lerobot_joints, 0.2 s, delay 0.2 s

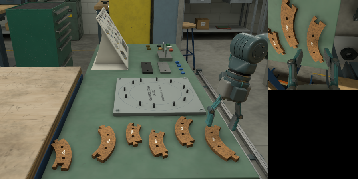R joints -21 93 46 38 0 -80 111, 605 213 64, 21 8 -97, -98 0 -21, 60. Torso joints 616. Base. Camera 870 862 473, -2 -91 -42, -100 2 0
{"j1.pos": -21.1, "j2.pos": 93.1, "j3.pos": 46.2, "j4.pos": 38.0, "j5.pos": -0.2, "j6.pos": -80.0, "j7.pos": 110.8, "grip.pos": 62, "t1.pos": 616.2, "forward.pos": 0.0, "left.pos": 0.0, "turn_left.pos": 0.0}

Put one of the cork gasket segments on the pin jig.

{"j1.pos": -20.6, "j2.pos": 89.1, "j3.pos": 78.0, "j4.pos": 69.9, "j5.pos": -0.1, "j6.pos": -88.8, "j7.pos": 109.8, "grip.pos": 62, "t1.pos": 616.2, "forward.pos": 0.0, "left.pos": -0.3, "turn_left.pos": 0.0}
